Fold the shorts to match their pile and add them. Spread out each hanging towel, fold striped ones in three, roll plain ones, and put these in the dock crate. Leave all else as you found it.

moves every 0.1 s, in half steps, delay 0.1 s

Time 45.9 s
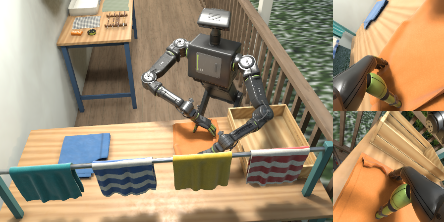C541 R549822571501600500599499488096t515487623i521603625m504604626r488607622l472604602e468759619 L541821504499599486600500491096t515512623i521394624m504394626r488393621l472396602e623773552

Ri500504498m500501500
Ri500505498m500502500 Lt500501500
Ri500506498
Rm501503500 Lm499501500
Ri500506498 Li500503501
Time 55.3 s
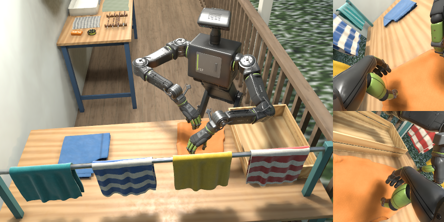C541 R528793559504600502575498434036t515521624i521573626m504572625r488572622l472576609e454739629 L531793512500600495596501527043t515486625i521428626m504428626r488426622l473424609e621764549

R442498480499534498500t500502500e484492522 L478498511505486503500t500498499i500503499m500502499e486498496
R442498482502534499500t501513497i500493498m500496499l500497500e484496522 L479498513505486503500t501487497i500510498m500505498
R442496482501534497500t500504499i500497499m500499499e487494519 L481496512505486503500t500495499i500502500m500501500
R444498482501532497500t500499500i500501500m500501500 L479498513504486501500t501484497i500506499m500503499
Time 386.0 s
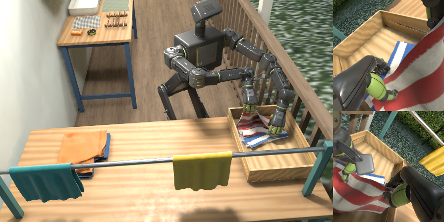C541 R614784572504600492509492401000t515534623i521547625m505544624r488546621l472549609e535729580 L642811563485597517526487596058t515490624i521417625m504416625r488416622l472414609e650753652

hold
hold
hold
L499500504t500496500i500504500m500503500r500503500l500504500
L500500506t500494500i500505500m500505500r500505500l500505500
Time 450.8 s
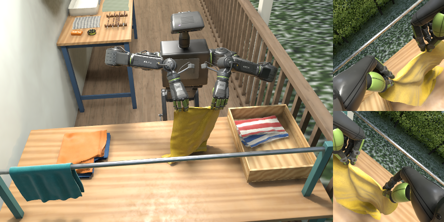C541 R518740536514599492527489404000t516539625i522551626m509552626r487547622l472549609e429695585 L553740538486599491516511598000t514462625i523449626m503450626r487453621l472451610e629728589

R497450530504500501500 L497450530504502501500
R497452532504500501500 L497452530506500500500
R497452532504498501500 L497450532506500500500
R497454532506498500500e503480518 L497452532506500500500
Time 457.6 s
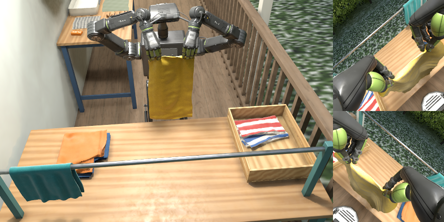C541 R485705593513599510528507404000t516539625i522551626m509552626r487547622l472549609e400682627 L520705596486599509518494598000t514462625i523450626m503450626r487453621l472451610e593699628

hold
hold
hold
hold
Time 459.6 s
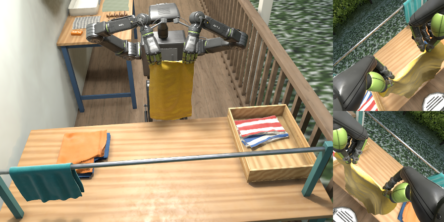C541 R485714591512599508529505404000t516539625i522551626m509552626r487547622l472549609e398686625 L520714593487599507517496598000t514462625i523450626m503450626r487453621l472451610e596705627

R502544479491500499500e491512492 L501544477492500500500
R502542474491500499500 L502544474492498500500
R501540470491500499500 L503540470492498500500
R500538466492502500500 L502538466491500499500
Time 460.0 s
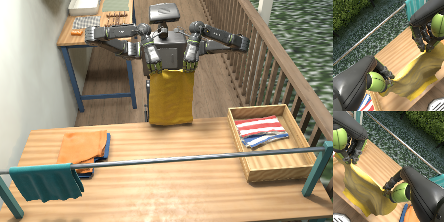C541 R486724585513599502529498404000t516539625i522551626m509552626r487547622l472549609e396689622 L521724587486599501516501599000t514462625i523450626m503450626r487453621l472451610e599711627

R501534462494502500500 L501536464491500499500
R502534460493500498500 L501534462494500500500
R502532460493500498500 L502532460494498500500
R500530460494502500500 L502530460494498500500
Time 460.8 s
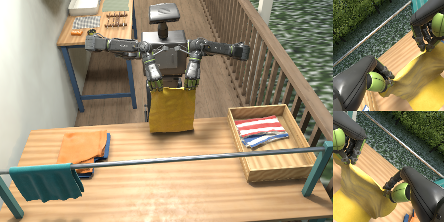C541 R486739567514599494527490404000t516539625i522551626m509552626r487547622l472549609e398696615 L522739569486599492516510598000t514462625i523450626m503450626r487453621l472451610e600720623

R501534462496500499500e507520481 L501534464496500499500
R501536462496500499500e507520481 L501536464496498499500
R501538464496500499500 L503538463496498499500
R501536464496502499500 L501536464496500501500
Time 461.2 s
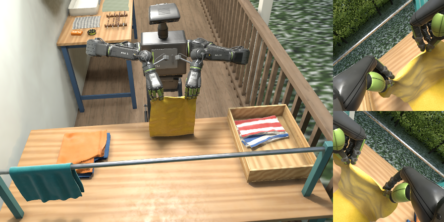C541 R487748558514599491528488405000t516539625i522551626m509552626r487547622l472549609e400700610 L522748560487599490516512598000t514462625i523450626m503450626r487453621l472451610e599725621

R501536464496502499500 L502536466496500501500
R501538464496500499500 L502538466496500499500
R502536466496500499500 L501538464496500499500
R499536465496500499500 L501536464
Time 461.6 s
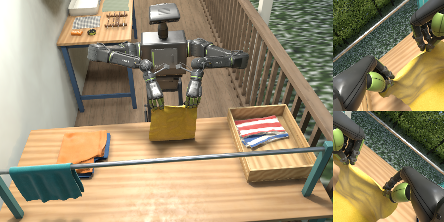C541 R488756550515598489527485405000t516539625i522551626m509552626r487547622l472549609e402706606 L523756552487598487516515598000t514462625i523450626m503450626r487453621l472451610e598730619

R499536465496500499500 L502536466496498501500
R499538465e514520483 L502538466496498499500
R502538466496502499500e516518485 L502538466496500499500
R502536466 L501536464496500501500
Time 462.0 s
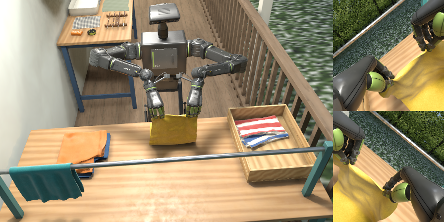C541 R488765541515598487527483405000t516539625i522551626m509552626r487547622l472549609e404710603 L523765543487598485515517597000t514462625i523450626m503450626r487453621l472451610e596735617

R502538466496500499500 L502538466496500501500
R501536464496500499500 L502536466494500500500e488518489
R501536464496500499500 L502536466e488514487
R499536465 L501536464496498499500
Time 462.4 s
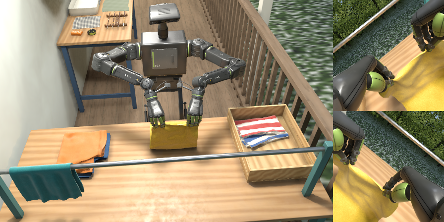C541 R489773533515598484527480406000t516539625i522551626m509552626r487547622l472549609e407716599 L524773535487597482515520597000t514462625i523450626m503450626r487453621l472451610e594739615

R499536465496500499500 L503536463
R501536464 L501536464
R501536464 L502538466496500501500
R501536464498502501500 L502536466
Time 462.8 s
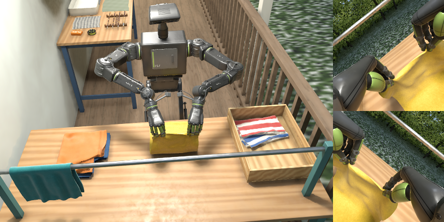C541 R489782524515597482527478406000t516539625i522551626m509552626r487547622l472549609e411723596 L524782526487597481515521597000t514462625i523450626m503450626r487453621l472451610e590743612

R501536464496502499500e527526487 L504536465t503476491i496514494m502508496
R502534466 L502534466496500499500t503478492i497513495
R500528473 L502528472t504476491i498515494m502509496
R498520482498500501500 L500518481t505473488i499518492m501510495
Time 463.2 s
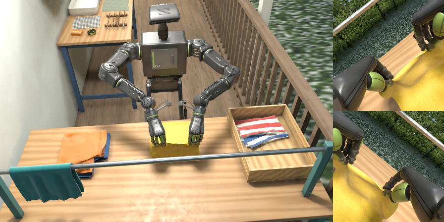C541 R490790516516597481526477406000t516539625i522551626m509552626r487547622l472549609e416728594 L525790518487597479515523596000t514462625i522449626m504449627r487453621l472451610e586748610

R500508492 L500508492t502478492i496513495m501509496
hold
R499496503497500499500
hold
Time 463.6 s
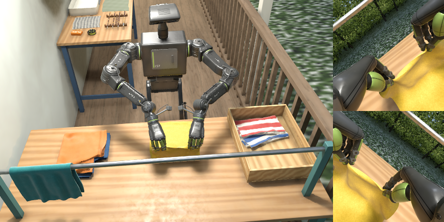C541 R490792514515597480526476406000t516539625i522551626m509552626r487547622l472549609e417729593 L525792516487597478515523596000t514461625i524450626m504449627r487453621l472451610e585748609

hold
hold
hold
hold
R499498504 L499498504
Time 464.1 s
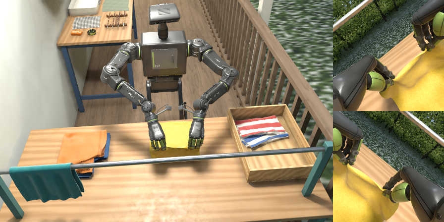C541 R490792514516597479526476407000t516539625i522551626m509552626r487547622l472549609e417730593 L525792516487597478515524596000t514461625i524450626m505449627r487453621l472451610e585748609

R498498507 L498498507 B501500500
R497498509 L497498509 B503501500
R495498512 L495498512 B505502500
R494498514 L496498514 B507502500
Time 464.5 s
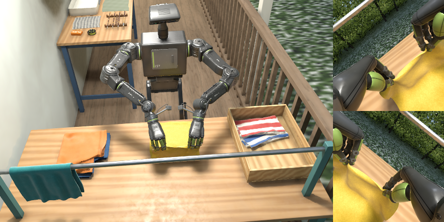C541 R490792514516596479526475407000t516539625i522551626m509552626r487547622l472549609e416730593 L525792517487597478515524596000t514461625i524450626m505449627r487453621l472451610e586749608

R493498519 L495498518 B509502500
R492498521 L494498521e508492504 B510503500
R491498524 L491498524e508492504 B511503500
R492498528 L490496528e508500506 B513503499
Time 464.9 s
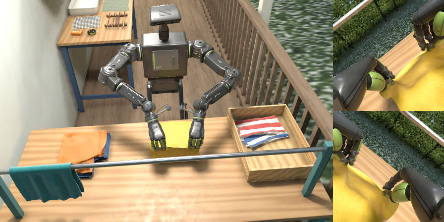C541 R489792514516596479526475407000t516539625i522551626m509552626r487547622l472549609e414729590 L525792516487597478515524596000t514461625i524450626m505449627r487453621l472451610e589748605

R491498530 L491498530 B514504499
R491498530 L491498530 B514504500
R491500532 L491498532 B515504500
R489498533 L489496533 B516504500
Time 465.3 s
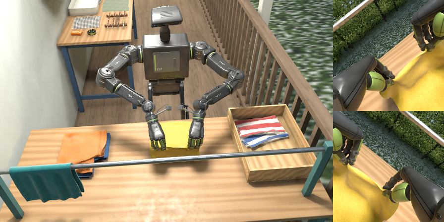C541 R489792514516596479526475407000t516539625i522551626m509552626r487547622l472549609e411729585 L525792517487597478515524596000t514461625i524450626m505449627r487453621l472451610e594749601

R489498531 L487498531 B516504500
R489498531e485494507 L489500533 B515504500
R489498533 L489498533 B515505500
R489496533 L489496533 B515505500
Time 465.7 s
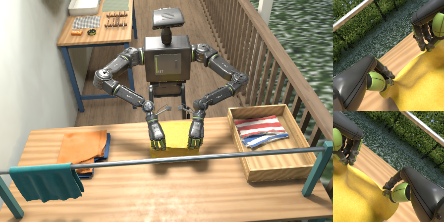C541 R489792514516596479526475407000t516539625i522551626m509552626r487547622l472549609e409728580 L525792516487597478515524596000t514461625i524450626m505449627r487453621l472451610e598749596

R492498530 L492498528 B514504499
R491498526 L491498526 B513503499
R491498526 L491498526 B512503500
R491498524 L491498524 B510503500
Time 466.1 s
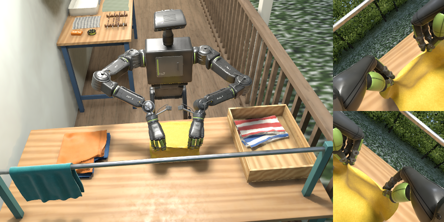C541 R489792514516596479526475407000t516539625i522551626m509552626r487547622l472549609e407728577 L525792516487597478515524596000t514461625i524450626m505449627r487453621l472451610e601750591

R494498521 L494498521 B509502500
R495498518 L495496518 B508502500
R495498512 L495498512 B506502500
R496498508 L496498508e499494498 B504501500
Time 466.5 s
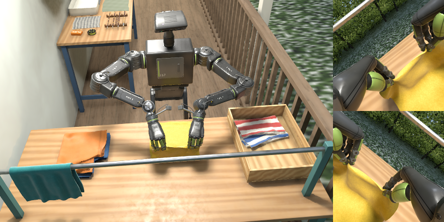C541 R489792514516596479526475407000t516539625i522551626m509552626r487547622l472549609e406729574 L525792516487597478515524596000t514461625i524450626m505449627r487453621l472451610e602751588

R500496506 L498498507
hold
hold
hold
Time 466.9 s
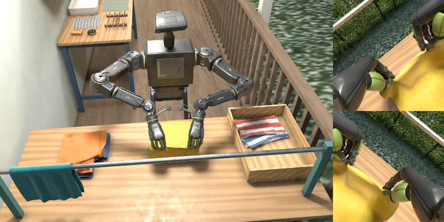C541 R489792514516596479526475407000t516539625i522551626m509552626r487547622l472549609e406729574 L524792516487597478515524596000t514461625i524450626m505449627r487453621l472451610e603750587

R501500502
hold
hold
hold
R501504496 L501504496
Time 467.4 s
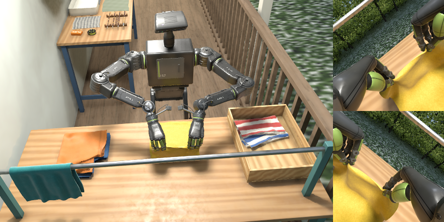C541 R489792514516597479526476407000t516539625i522551626m509552626r487547622l472549609e406729574 L524792516487597478515524596000t514461625i524450626m505449627r487453621l472451610e603750587

R500512487503500501500 L501512489502500499500
R502520480504500501500 L502520480504500501500
R501524475506500500500 L502526474504500501500
R502528472506500500500 L504528472506500498500
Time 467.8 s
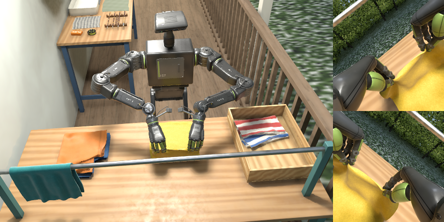C541 R490796511516597482526478406000t516539625i522551626m509552626r487547622l472549609e408731572 L525796513486597480515522596000t514461625i524450626m505449627r487453621l472451610e600751586

R502528472504500501500 L502528474506500500500
R500528473504498501500 L502526474504500501500
R500528473506498500500 L502528474504500501500
R502528472506500500500 L502530472506500500500
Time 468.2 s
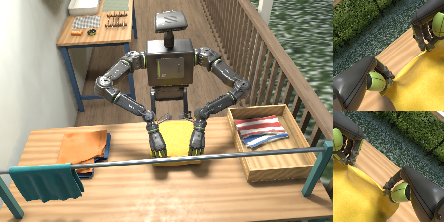C541 R490803504515598486527483405000t516539625i522551626m509552626r487547622l472549609e413734570 L525802506487598485515517597000t514461625i524450626m505449627r487453621l472451610e597754584

R502528472507500502500e530506489 L502530472506500500500
R502528472507500502500e536504487 L502528472506500500500
R502526472506500500500 L502528474506500500500
R501530475506500500500 L502528474506502500500
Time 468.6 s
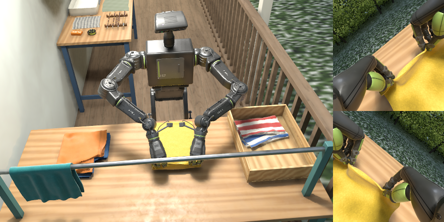C541 R490809498514599492527488405000t516539625i522551626m509552626r487547622l472549609e419735567 L526809500486599490516512598000t514461625i524450626m505449627r487453621l472451610e591755581

R499530475506500500500 L501528477506502500500
R501532477506500500500 L501528477506500500500
R502532479507500502500 L502528479506500498500e466506485
R502526485 L502522485504500499500e474502489
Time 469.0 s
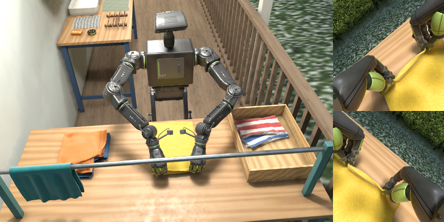C541 R491817492514599498528494404000t516539625i522551626m509552626r487547622l472549609e426740565 L526816495486599496516506598000t514461625i524450626m505449627r487453621l472451610e585757578

R500516492503500501500 L501514491504500501500
R499508498502500499500 L501508497
hold
hold
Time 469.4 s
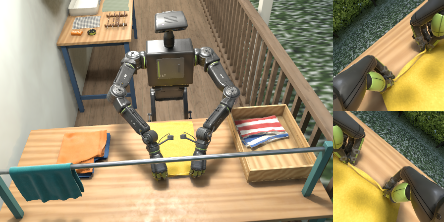C541 R491820490514599500528496404000t516539625i522551626m509552626r487547622l472549609e428743565 L526820492486599499517503599000t514461625i524450626m505449627r487453621l472451610e582758577

hold
R500498500t504536481i497480490m496489494r500503500l500503501 L500498500t502483493i496509496m500506496r500497501l499497500
R501498497t501515493i499498498m496502498r500511501l498513502 L499498496t501498498i498497500m499493499r500491501l497488501
R501498496t500488499i499519501m497518500r499522502l499525501 L498498494t501516499i499481500m499482499r498475501l498477501
R501496496t500477500i499524499m499520500r500522500l501525500 L500496494t502522500i499480500m500478500r499471501l500476500
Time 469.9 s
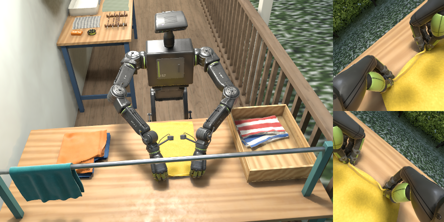C541 R491820490514599500528496404000t515540624i522554626m504554625r487553622l471556610e429743565 L526820492486599499517503599000t513461624i522447626m504445626r487447622l470444610e581758577

R501496497t500473500i499524498m500517499r501515499 L499496496t501522500i498477499m501484499r501480499
R501496497t500484500i500512498m500511499r501508498l502508499 L499494496t500511500i499487499m501490499l501492499
R501496496t500495500i500503500m500506500r500506499 L499496496i499494500l502495499
R501496496r500505500 L499496496i500499500
